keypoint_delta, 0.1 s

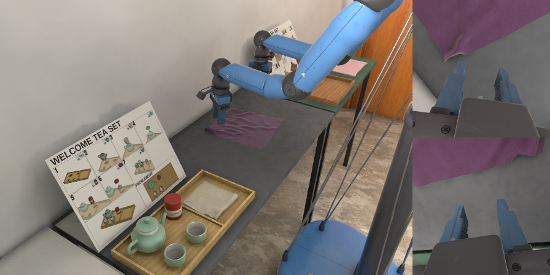R 242 741 1595, 0 100 0, -88 0 48, 40. L 54 766 1355, -2 100 8, 36 8 -93, 40. Base. Camera 863, 0 54 84, 100 -1 0

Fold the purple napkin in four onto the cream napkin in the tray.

R500500500 L507496498509498496493502488 B500500500
